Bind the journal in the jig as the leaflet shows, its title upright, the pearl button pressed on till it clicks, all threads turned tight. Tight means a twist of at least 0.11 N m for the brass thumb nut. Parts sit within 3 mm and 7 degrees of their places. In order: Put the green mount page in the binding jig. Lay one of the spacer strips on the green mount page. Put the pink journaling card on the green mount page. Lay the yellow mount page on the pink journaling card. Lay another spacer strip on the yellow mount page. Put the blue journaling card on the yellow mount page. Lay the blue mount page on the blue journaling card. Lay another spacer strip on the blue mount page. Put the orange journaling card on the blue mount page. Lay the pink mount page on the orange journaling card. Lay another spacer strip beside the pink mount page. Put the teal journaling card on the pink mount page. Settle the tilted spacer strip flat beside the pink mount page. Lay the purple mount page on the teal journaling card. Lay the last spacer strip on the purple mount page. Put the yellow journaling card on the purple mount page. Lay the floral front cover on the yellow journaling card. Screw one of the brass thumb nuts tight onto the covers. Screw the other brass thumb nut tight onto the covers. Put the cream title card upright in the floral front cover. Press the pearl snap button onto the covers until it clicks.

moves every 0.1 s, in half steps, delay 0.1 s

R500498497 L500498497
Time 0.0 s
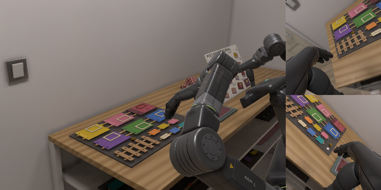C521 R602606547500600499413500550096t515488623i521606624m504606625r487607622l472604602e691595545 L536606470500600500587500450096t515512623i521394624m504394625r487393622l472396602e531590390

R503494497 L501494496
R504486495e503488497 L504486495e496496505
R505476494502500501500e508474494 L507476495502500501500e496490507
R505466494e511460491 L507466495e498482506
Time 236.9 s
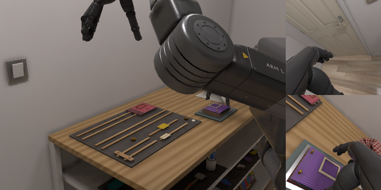C521 R596646612496600502424496565096t515488623i524606624m507606625r490540566l479539559e656604531 L482531424500600500600500492096t515512623i521394624m504394625r487393622l472396602e519528358

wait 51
Ri498500500m499494500
Ri495500500m498473495
Ri493500500m498449476
Ri493500500m500449455
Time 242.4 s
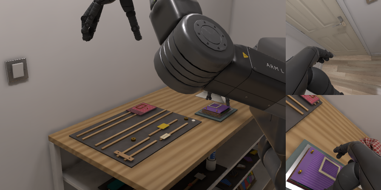C521 R596646612496600502424496565087t515488623i519606624m504574618r490540566l479539559e656604530 L482531424500600500600500492096t515512623i521394624m504394625r487393622l472396602e519528358

Rm502470461
hold
Rm500498493
Rm500499494
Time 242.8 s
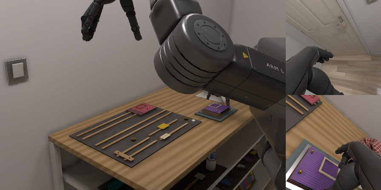C521 R596646612496600502424496565072t515488623i515606623m506544579r490540566l479539559e656604530 L482531424500600500600500492096t515512623i521394624m504394625r487393622l472396602e519528358

hold
hold
hold
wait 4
R485502484500500497500t500506502i500494502
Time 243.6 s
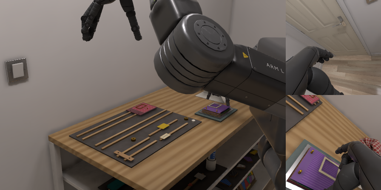C521 R596646612496600502424496565072t515488623i515606623m506544574r490540566l479539559e656604530 L482531424500600500600500492096t515512623i521394624m504394625r487393622l472396602e519528358

R473506471498500496500t500512502i500486502
R467506465497500495500t500515500i500483497
R468506467497498495500t500511498i500488494
R479502479t500508494i500490487
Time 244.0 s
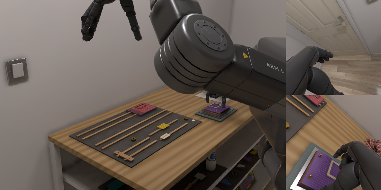C521 R590648606499600500424499565047t515503624i515587622m506544574r490540566l479539559e656605530 L482531424500600500600500492096t515512623i521394624m504394625r487393622l472396602e519528358

R492504491498500499500t500509488i501489486
R497518497t501510485i502489490
R498534499t501510488i502491496
R498532499t501511494i500498499
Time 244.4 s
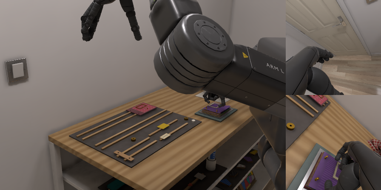C521 R589653605500600499424500565026t516517608i517572608m506544574r490540566l479539559e655607529 L482531424500600500600500492096t515512623i521394624m504394625r487393622l472396602e519528358

R498520499t500504499i500499499
R498512499t500501499i501495498m500500498r500500498l500500499
R498508499i500498500m501500500r500501500l500500501
Rt500500499m500500501r500500501l500500501
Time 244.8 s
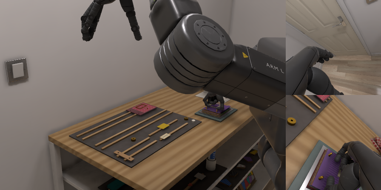C521 R589656605500600500424500565022t516520607i517569607m506544573r490540565l479539559e654608528 L482531424500600500600500492096t515512623i521394624m504394625r487393622l472396602e519528358

Rt500502499i500499500m500500499r500500499l500500499
R498498499t500501500i500500501m500500501r500499500l501500500
Rt500501500i500499500m500500501r499500500
Rt501502500i500501500m500500501r500500501l500500501
hold
R500498497t500501500
R500500497
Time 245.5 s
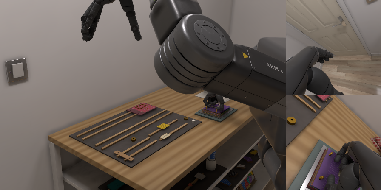C521 R589656605500600500424500565019t517523606i517570607m506544574r490540566l479539560e654608528 L482531424500600500600500492096t515512623i521394624m504394625r487393622l472396602e519528358

hold
R497500497
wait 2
R497498497
hold
R496500499
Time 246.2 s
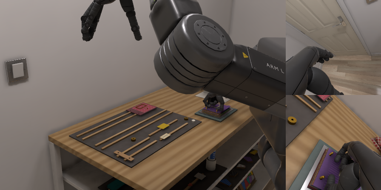C521 R589656605500600500424500565019t517523606i517570607m506544574r490540566l479539560e654608528 L482531424500600500600500492096t515512623i521394624m504394625r487393622l472396602e519528358

Ri499500501
R497498497
Ri499501501
Ri500501500
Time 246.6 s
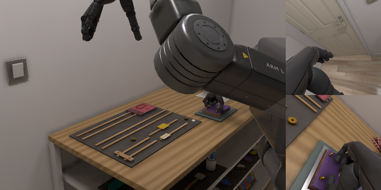C521 R589656605500600500424500565019t517523606i517571608m506544574r490540566l479539560e654608528 L482531424500600500600500492096t515512623i521394624m504394625r487393622l472396602e519528358

R498498499
hold
R498498499
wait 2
R497500497
R497502497
R498502499
hold
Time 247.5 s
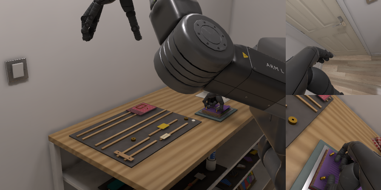C521 R589657605500600500424500565019t517523606i517571607m506544574r490540566l479539560e654609528 L482531424500600500600500492096t515512623i521394624m504394625r487393622l472396602e519528358

R498500499
hold
hold
Ri500500501
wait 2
R498484499
R495468493500498500500
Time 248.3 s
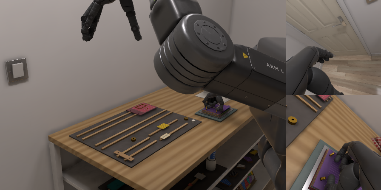C521 R589655605500600500424500565019t517523606i517571608m506544574r490540566l479539560e654608528 L482531424500600500600500492096t515512623i521394624m504394625r487393622l472396602e519528358

R476452476500490500500
R454450455501482498500
R435460438501474498500
R423476427500468500500
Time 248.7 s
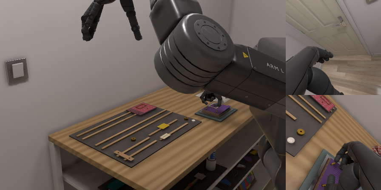C521 R581647597500600500417500555019t517523606i517571608m506544574r490540566l479539560e655606529 L482531424500600500600500492096t515512623i521394624m504394625r487393622l472396602e519528358

R418486423499466502500
R415492421498466499500
R415496421498466499500
R415498421500466500500
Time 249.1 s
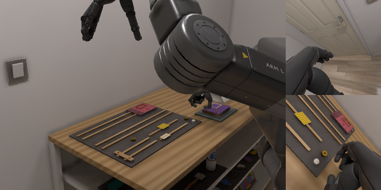C521 R564646580501600500406501533019t517523606i517571608m506544574r490540566l479539560e652606534 L482531424500600500600500492096t515512623i521394624m504394625r487393622l472396602e519528358

R420498422499466502500
R418498420499466502500
R417498419499466502500
R418498420500466500500
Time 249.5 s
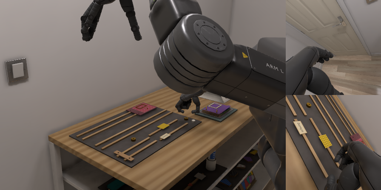C521 R547646564500600500400500509019t517523606i517571608m506544574r490540566l479539560e644607541 L482531424500600500600500492096t515512623i521394624m504394625r487393622l472396602e519528358

R420498422500466500500
R417498422500466500500
R417498422499468502500
R418498420499468502500
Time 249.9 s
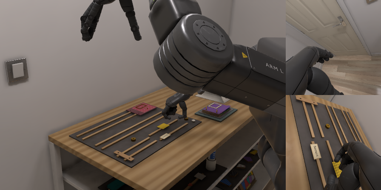C521 R529646548501600500401501484019t517523606i517571608m506544574r490540566l479539560e629607550 L482531424500600500600500492096t515512623i521394624m504394625r487393622l472396602e519528358

R420498422499466502500
R418496420499466502500
R418496420499466502500e397516508
R418498420499466502500e396526491
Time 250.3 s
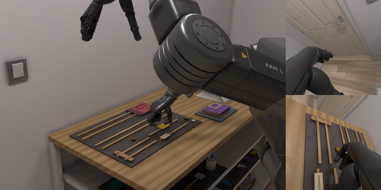C521 R511646529501600500409501458019t517523606i517571608m506544574r490540566l479539560e609608556 L482531424500600500600500492096t515512623i521394624m504394625r487393622l472396602e519528358

R416498416499466502500e391530479
R418500418499466502500
R419508419499466502500
R422518422499468502500
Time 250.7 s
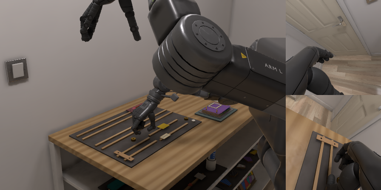C521 R496647515501600500421501439019t517523606i517571608m506544574r490540566l479539560e586614550 L481531424500600500600500492096t515512623i521394624m504394625r487393622l472396602e519528358

R426528424499470502500
R433534431499472502500
R448528447500478503500
R468518467500486503500
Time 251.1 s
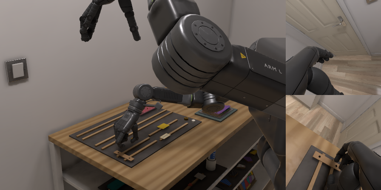C521 R481654501501600500434501425019t517523606i517571608m506544574r490540566l479539560e569616539 L481531424500600500600500492096t515512623i521394624m504394625r487393622l472396602e519528359

R488506484
R498500493499498502500
hold
hold
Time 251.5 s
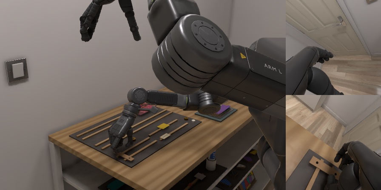C521 R480655499500600500437500423019t517523606i517571608m506544574r490540566l479539560e567617537 L482531424500600500600500492096t515512623i521394624m504394625r487393622l472396602e519528358

hold
hold
R503498500
R504498501
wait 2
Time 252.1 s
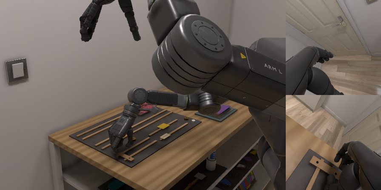C521 R480655499500600499437500423019t517523606i517571608m506544574r490540566l479539560e567617537 L481531424500600500600500492096t515512623i521394624m504394625r487393622l472396602e519528358

hold
R502508491
R505518486503500500500
R503524487
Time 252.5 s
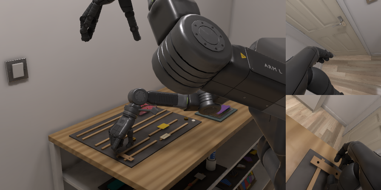C521 R480658498500600500437501423019t517523606i517571608m506544574r490540566l479539560e567618537 L481531424500600500600500492096t515512623i521394624m504394625r487393622l472396602e519528358

R502524494
R503516497
hold
hold
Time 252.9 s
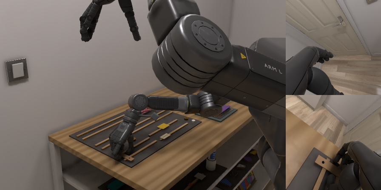C521 R480661497500600501437501423019t517523606i517571608m506544574r490540566l479539560e568618536 L481531424500600500600500492096t515512623i521394624m504394625r487393622l472396602e519528358

Rt500502500i500497499
Rt501508501i501491500
Rt501511500i502488500
Rt501510500i501493500
Ri500495500
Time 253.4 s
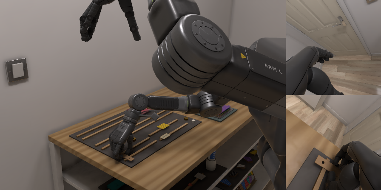C521 R480661497500600501437501423007t517531608i518562609m506544574r490540566l479539560e568618536 L481531424500600500600500492096t515512623i521394624m504394625r487393622l472396602e519528358

Rt500496498i500497498l500500499
Rt500497498i501494497m500500497r500500497l500500497
Rt500498498i501496497l501500497
Rt500503499i501496499m500500497r500500497
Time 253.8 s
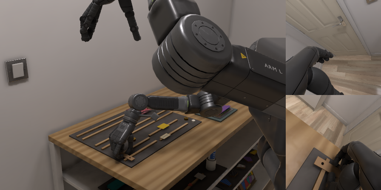C521 R480661497500600501437501423009t517528606i518559607m506544572r490540564l479539557e568618536 L481531424500600500600500492096t515512623i521394624m504394625r487393622l472396602e519528358

R501494498m500500497r500500497l501501497
R501490498t500504498m500500497r500500497
R501482498m500500497r500500497l500500498
R501476498t500502498m500500497r500501497l500500498
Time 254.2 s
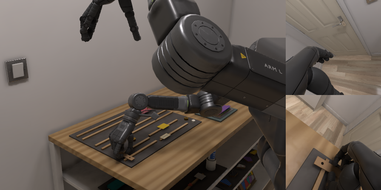C521 R480659497500600501437501423007t518530606i518560609m506544568r490540560l479540555e568618536 L481531424500600500600500492096t515512623i521394624m504394625r487393622l472396602e519528358

R501468498
R503464500m500500497l500501498
R503474500
R503488500i501495497m500501499r499501499l500501499
